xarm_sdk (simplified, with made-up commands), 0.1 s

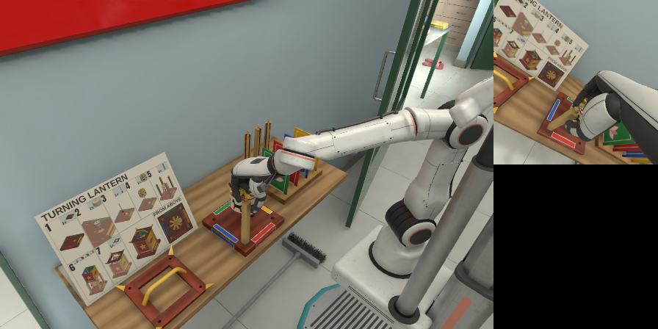R 418 374 208, 5 1 -100, 99 10 5, 24, tips 21 35 176, 21 98 178, 9 62 102, -14 56 90, -31 56 82. Base. Camera -145 899 948, 58 -54 -61, -66 -75 3
arm.set_servo_cartesian([418.4, 374.2, 207.7, 177.0, -0.2, 95.7])
arm.set_gripper_position(151)
arm.move_thumb(21.2, 34.8, 176.2)
arm.move_index(21.5, 98.4, 177.9)
arm.move_middle(8.8, 62.3, 101.8)
arm.move_ring(-13.8, 56.5, 90.0)
arm.move_little(-31.0, 56.3, 81.8)
base.move(0.0, 0.0, 0.0)

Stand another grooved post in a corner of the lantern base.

arm.set_servo_cartesian([418.4, 374.5, 217.9, 177.0, -0.2, 95.7])
arm.set_gripper_position(149)
arm.move_thumb(21.6, 34.9, 176.2)
arm.move_index(21.3, 97.7, 177.8)
arm.move_middle(8.9, 61.7, 104.0)
arm.move_ring(-13.7, 57.3, 93.2)
arm.move_little(-30.1, 56.2, 83.2)
base.move(0.1, 0.1, 0.0)
